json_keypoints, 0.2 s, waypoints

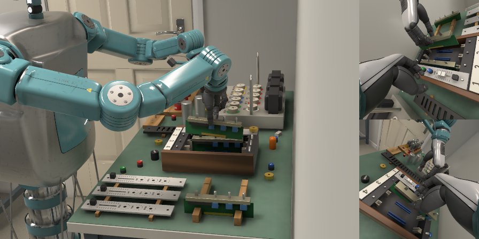R 508 114 147, -8 -1 -100, 0 100 -1, 15, tips 15 33 124, 23 62 125, 6 62 126. L 487 258 134, 0 0 -100, -82 58 0, 25, tips 15 -26 125, 24 -67 126, 6 -67 126. Base. Camera 733 -1155 643, -23 91 -36, 97 22 -6
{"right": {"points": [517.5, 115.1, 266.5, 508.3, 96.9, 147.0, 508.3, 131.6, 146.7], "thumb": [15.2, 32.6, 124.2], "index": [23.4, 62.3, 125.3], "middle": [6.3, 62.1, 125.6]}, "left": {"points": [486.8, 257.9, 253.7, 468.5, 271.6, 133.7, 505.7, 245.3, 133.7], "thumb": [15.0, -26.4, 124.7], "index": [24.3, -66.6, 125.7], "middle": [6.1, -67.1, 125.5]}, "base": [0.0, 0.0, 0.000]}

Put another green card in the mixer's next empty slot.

{"right": {"points": [515.3, 125.1, 247.5, 506.1, 114.9, 127.9, 506.1, 134.9, 127.8], "thumb": [17.2, 51.7, 117.5], "index": [22.8, 53.6, 122.7], "middle": [5.7, 52.0, 121.5]}, "left": {"points": [486.8, 257.7, 253.6, 468.4, 271.3, 133.6, 505.7, 244.9, 133.6], "thumb": [14.8, -26.5, 124.8], "index": [24.3, -66.7, 125.7], "middle": [6.1, -67.2, 125.5]}, "base": [0.0, 0.2, 0.000]}
